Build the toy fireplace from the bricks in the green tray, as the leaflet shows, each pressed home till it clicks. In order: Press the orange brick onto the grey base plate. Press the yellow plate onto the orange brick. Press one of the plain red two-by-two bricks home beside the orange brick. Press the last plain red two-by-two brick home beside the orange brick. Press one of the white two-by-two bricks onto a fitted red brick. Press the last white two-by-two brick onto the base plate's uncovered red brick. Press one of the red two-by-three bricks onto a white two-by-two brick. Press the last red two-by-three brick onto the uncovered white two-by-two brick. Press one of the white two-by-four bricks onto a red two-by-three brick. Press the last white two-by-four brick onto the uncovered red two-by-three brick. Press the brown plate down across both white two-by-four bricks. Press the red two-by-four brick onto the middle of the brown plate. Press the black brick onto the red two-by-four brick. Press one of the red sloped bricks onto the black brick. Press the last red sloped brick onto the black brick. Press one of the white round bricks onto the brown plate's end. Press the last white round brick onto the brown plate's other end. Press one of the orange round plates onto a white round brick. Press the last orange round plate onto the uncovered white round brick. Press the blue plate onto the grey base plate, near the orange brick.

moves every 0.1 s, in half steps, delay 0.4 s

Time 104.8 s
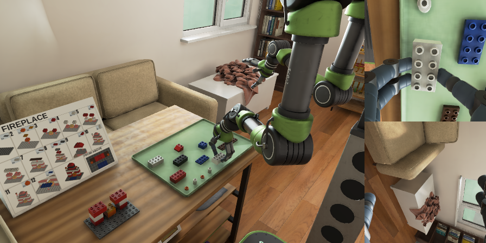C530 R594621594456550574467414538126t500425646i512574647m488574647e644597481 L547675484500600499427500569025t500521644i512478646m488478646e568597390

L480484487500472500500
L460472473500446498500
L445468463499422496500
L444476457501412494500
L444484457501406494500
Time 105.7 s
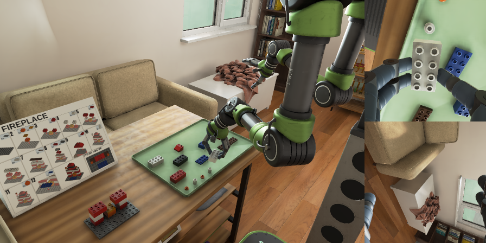C530 R594621594456550574467414538126t500425646i512574647m488574647e644597481 L539669479503600500407503536025t500521644i512478646m488478646e569597389

L444494457512388496500
L446492457512386498500t500477490m500521492
L446492457512388498500
L446492459512388498500
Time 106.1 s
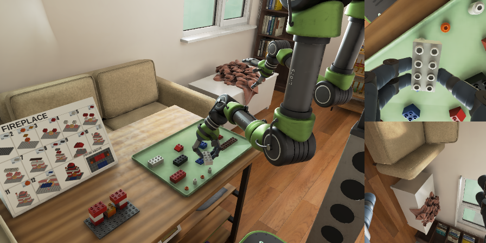C530 R594621594456550574467414538126t500425646i512574647m488574647e644597481 L529668472505600507403507477025t500521644i512478646m488478646e570597391

L446494459514388500500
L446494459514386502500
L446494459515386504500
L446492461515388504500
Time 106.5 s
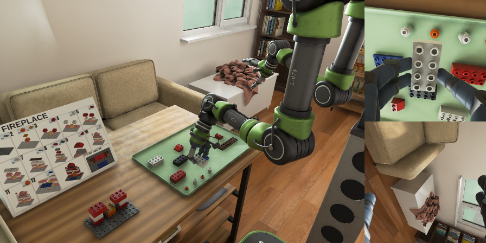C530 R594621594456550574467414538126t500425646i512574647m488574647e644597481 L520667465500599517439513422025t500521644i512478646m488478646e571597394

L446492461515388506500
L446492461517388508500
L444494461517388508500
L445494463515388506500
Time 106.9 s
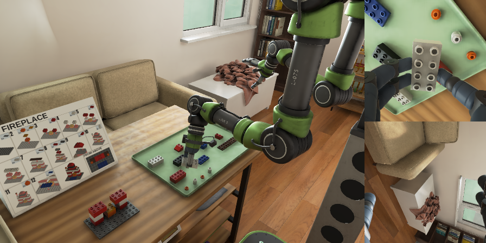C530 R594621594456550574467414538126t500425646i512574647m488574647e644597481 L510666459486597521500521402025t500521644i512478646m488478646e571597397

L445492463514388502500
L445492463512386496500
L446492461513386492500
L444492461513388490500t500477491i500522491
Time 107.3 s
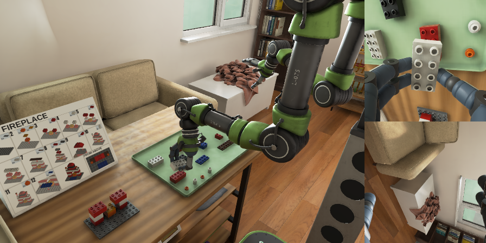C530 R594621594456550574466414538126t500425646i512574647m488574647e644597481 L500665452469594516559532426025t500521644i512478646m488478646e570597398

L444492461515388488500
L442490461515388488500
L442490459516388488500
L442490459517388490500
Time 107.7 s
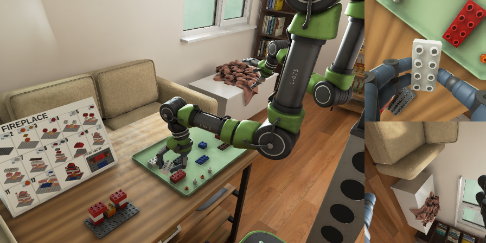C530 R594621594456550574467414538126t500425646i512574647m488574647e644597481 L490663446465594500592535481025t500521644i512478646m488478646e566597402

L442490459517388490500
L442492459517388492500
L442492459517388492500
L442492457515390494500
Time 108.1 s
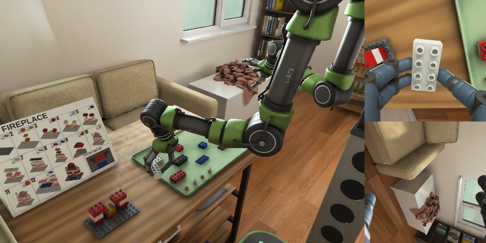C530 R594621594456550574466414538126t500425646i512574647m488574647e644597481 L480662439476596488585527546025t500521644i512479646m488478646e558597405

L442490459513392494500
L444494459512398496500
L442496459510402499500
L442498459508408503500
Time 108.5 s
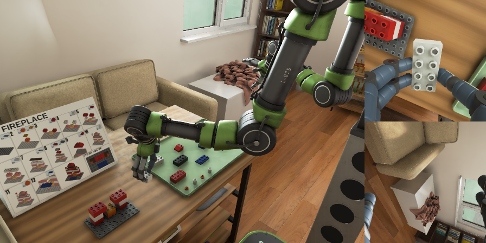C530 R594621594456550574466414538126t500425646i512574647m488574647e644597481 L470661432491599487538516591025t500521644i512479646m488478646e553596404

L444504461507414505500
L453518466505422507500
L462530471503432506500
L477526481501454504500
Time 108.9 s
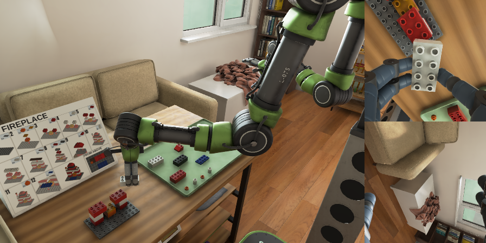C530 R594621594456550574466414538126t500425646i512574647m488574647e644597481 L460660425502600492478508597025t500521644i512479646m488478646e549596403

hold
hold
L504500499498498502500
hold
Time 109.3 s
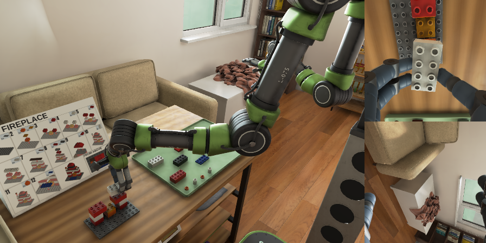C530 R594621594456550574466414538126t500425646i512574647m488574647e644597481 L452663419502600497435504576025t500521644i512479646m488478646e547595402

hold
hold
hold
L502502500
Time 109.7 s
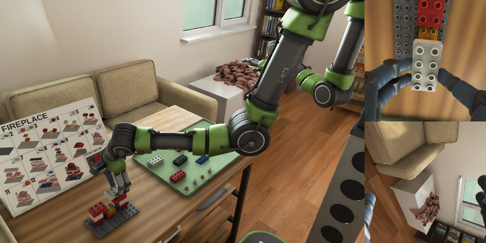C530 R594621594456550574466414538126t500425646i512574647m488574647e644597481 L450665418502600497427504569025t500521644i512479646m488478646e547595402

L502504500
L504504499
L502504500
L502504500
L502506500
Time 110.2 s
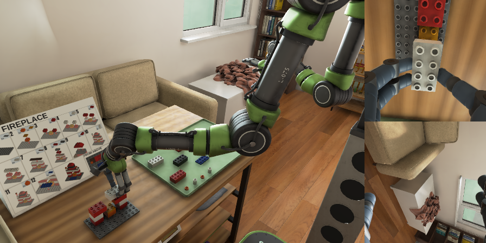C530 R594621594456550574466414538126t500425646i512574647m488574647e644597481 L450665418501600496427504568025t500521644i512479646m488478646e548595402

L502508500
L504510497
L504514497
L504518497
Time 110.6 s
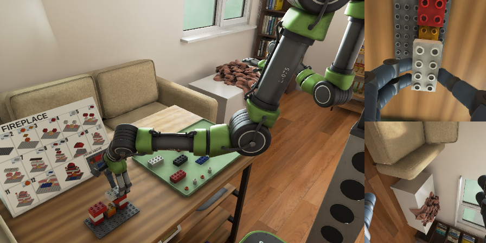C530 R594621594456550574466414538126t500425646i512574647m488574647e644597481 L450666418501600496427504569025t500521644i512479646m488478646e547595402

L504522499
L504526499
hold
L506520497t500476489i500521493
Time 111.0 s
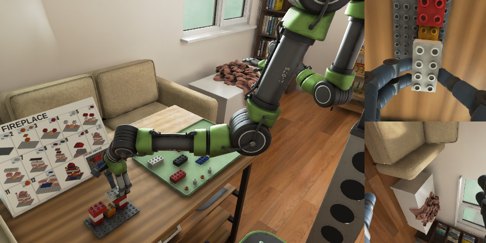C530 R594621594456550574467414538126t500425646i512574647m488574647e644597481 L450667418501600496427503569025t500521644i512479646m488479646e547595402

hold
hold
L504510497t500488496i500511497m500511497
L504500497t500500501i500501500m500501500
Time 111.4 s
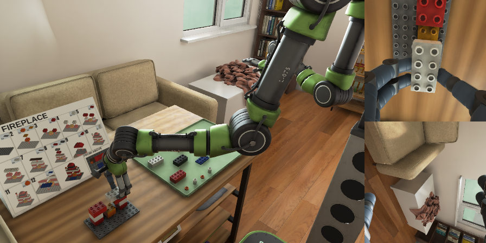C530 R594621594456550574467414538126t500425646i512574647m488574647e644597481 L450667418500600496427503568025t500520644i512478646m488478646e547595402

L504500497t500501500i500499500m500499500
L504498497t500502500i500498500m500498500
L504486499t500503500i500497500m500497500
L504468501t500499500i500500499m500499500
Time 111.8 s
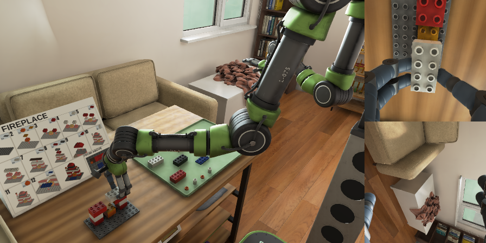C530 R594621594456550574467414538126t500425646i512574647m488574647e644597481 L450667418501600496427503569025t500521644i512478646m488478646e547595402

L508444513t500505500i500496500m500496500
L514430528t500505500
L529444563502504500500t500506501i500496501m500496501
L541470595502506500500
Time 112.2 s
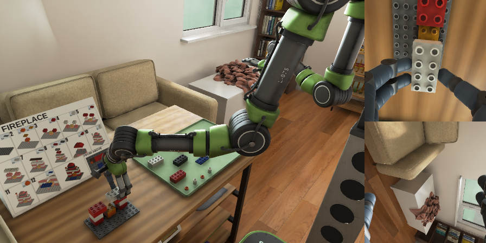C530 R594621594456550574466414538126t500425646i512574647m488574647e644598481 L450667418502600496427504569031t500524644i512475646m488476646e547595402

L552502616502506500500
L555522624502506500500i500499500
L555534624504506501500
L555536624504508501500
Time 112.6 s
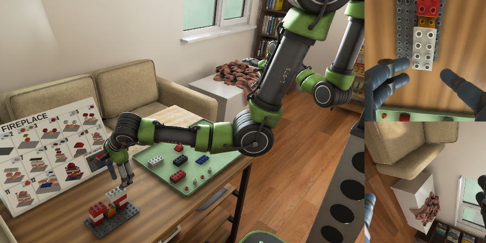C530 R594621594456550574466414538126t500425646i512574647m488574647e644597481 L452657423501600496428503569039t500529645i512472646m488472646e550596403

L555538622504508501500
L555540624504508501500
L553542622504508501500
L550542618
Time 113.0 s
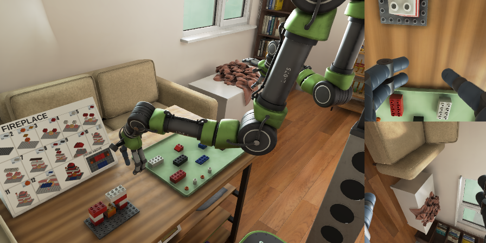C530 R594621594456550574466414538126t500425646i512574647m488574647e644597481 L461659443501600497430503572042t500530645i512471647m488471647e555596405

L541542595502504500500
L531542566
L519530534502502500500
L510514513
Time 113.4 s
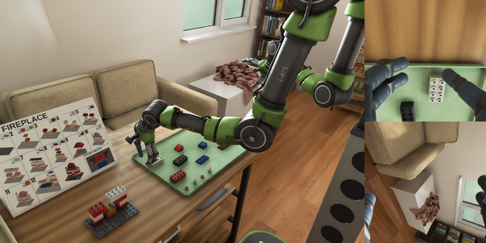C530 R594621594456550574466414538126t500425646i512574647m488574647e644597481 L470666465500600498434501575042t500530645i512471647m488471647e555596408

hold
hold
hold
L500500498
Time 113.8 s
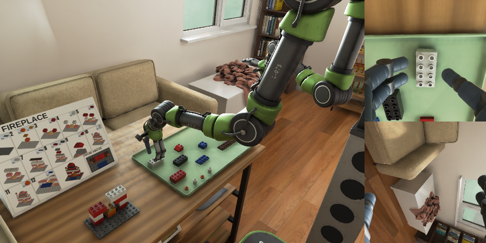C530 R594621594456550574466414538126t500425646i512574647m488574647e644597481 L476674478500600499435501576042t500530645i512471647m488471647e552595413

L500512498
L500534498
L500546498t500492500i500508500m500509500
L500540500t500497499i500502499m500503499
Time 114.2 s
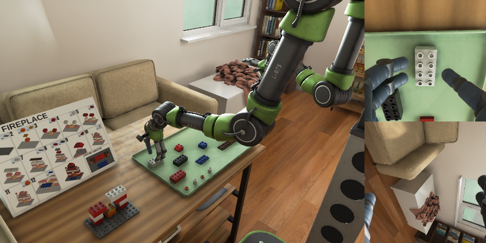C530 R594621594456550574467414538126t500425646i512574647m488574647e644597481 L476674479500600499435500576042t500530645i512471647m488471647e552595413

L500524500t500489497i500509498m500510497
Lt500496500i500505500m500506500
Lt500498501i500503501m500503501
Lt500496499i500504499m500503499
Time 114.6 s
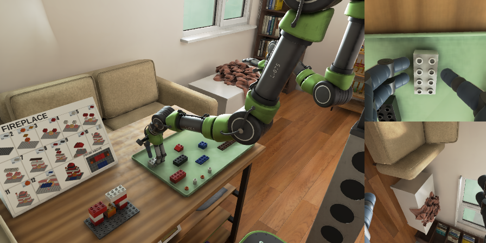C530 R594621594456550574466414538126t500425646i512574647m488574647e644597481 L476680479500600499435501576035t500527645i512474647m488474647e551595414

L502496498t500485494i500512496m500511496
L502486498t500476489i500518493m500518493
L500470498
L502454498t500477491i500520493m500520493
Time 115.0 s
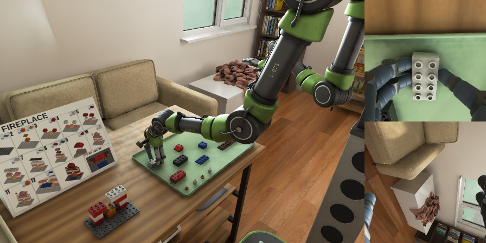C530 R594621594456550574467414538126t500425646i512574647m488574647e644597481 L476681479500600499435500576029t500523645i512477647m488478647e550595415

L502452498t500478491
hold
hold
L500496500
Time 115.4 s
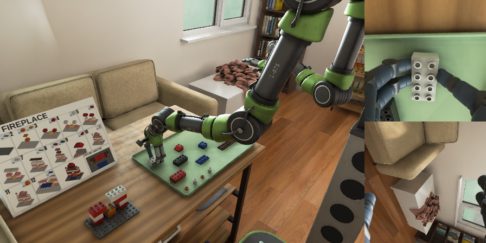C530 R594621594456550574466414538126t500425646i512574647m488574647e644597481 L476679479500600499435500576026t500521643i512477646m488478646e551595414

hold
hold
L486486472
L472474441
